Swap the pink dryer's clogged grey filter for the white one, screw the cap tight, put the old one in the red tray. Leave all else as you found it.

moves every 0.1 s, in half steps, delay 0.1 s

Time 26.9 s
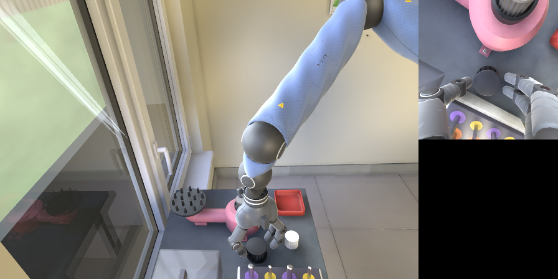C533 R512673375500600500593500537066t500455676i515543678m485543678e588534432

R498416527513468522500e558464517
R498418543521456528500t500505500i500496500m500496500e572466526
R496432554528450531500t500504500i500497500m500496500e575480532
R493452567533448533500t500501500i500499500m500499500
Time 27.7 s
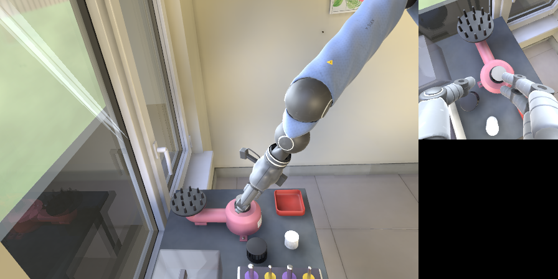C533 R507650398458588521552505585053t500461676i515537678m485537678e616527443

R495504535514488509500e524538528
R497504516e511520515
hold
R503496497502500501500
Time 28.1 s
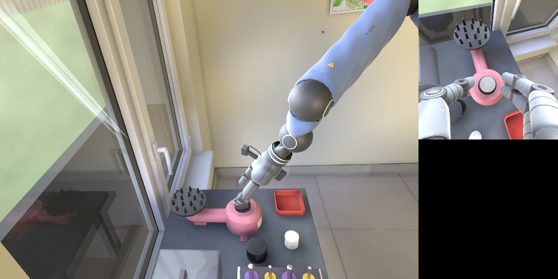C533 R506651405452584524545500589053t500461676i515537678m485538678e622533448

hold
hold
hold
hold
hold
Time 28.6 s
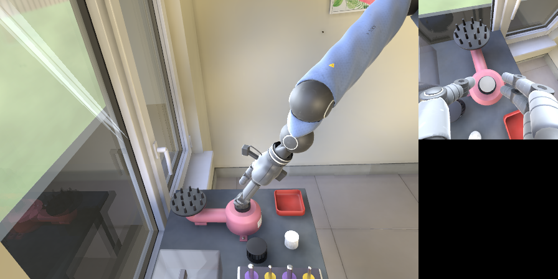C533 R506651405451584525545500589053t500461676i515537678m485538678e622533448

hold
R501504496
R501514496t500503500i500498500m500497500
R500526497i500497500
R498532496t500502500i500498500m500498500
R499528494t500505499i500496499m500496499
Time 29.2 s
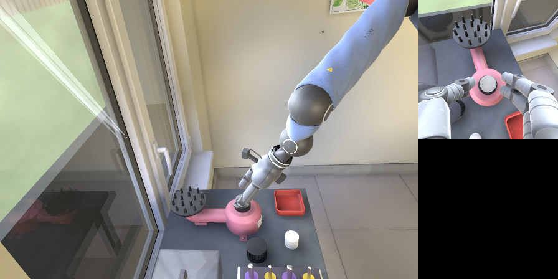C533 R506655405451584525545500589050t500463676i515536678m485536678e620533448

R501516496t500504500i500495500m500495500
R503506497t500504500
R503500497t500503501i500496501m500501501
Rt500504500i500496500m500501500
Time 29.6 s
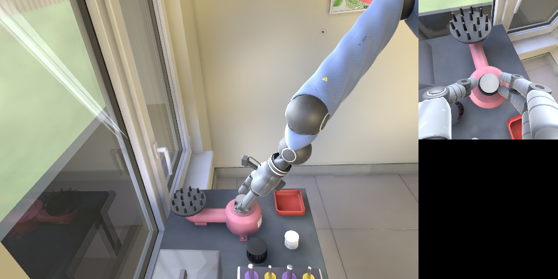C533 R506659405451584525545500589042t500467676i515532678m485532678e618535448

Rt500504500i500495500
Rt500505500i500495500
Rt500504500i500495500
Rt500501500i500499500m500497500
